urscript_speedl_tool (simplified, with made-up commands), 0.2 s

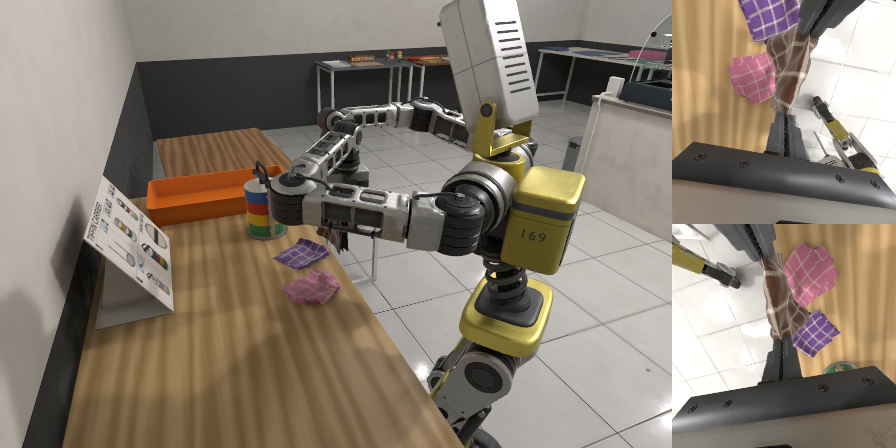R -11 508 1120, 2 100 -8, -96 -1 -29, 2. L 20 508 1013, -2 100 8, 96 0 29, 3. Base. Camera 760, 0 48 88, 100 0 0

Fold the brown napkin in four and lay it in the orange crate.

right: speedl(in_tool([0.000, 0.000, 0.000, 0.00, 0.00, 0.00]), a=5)
right: rq_move(247)
left: speedl(in_tool([0.000, 0.000, 0.000, 0.00, 0.00, 0.00]), a=5)
left: rq_move(255)
set_base([0.000, 0.000, -0.60])
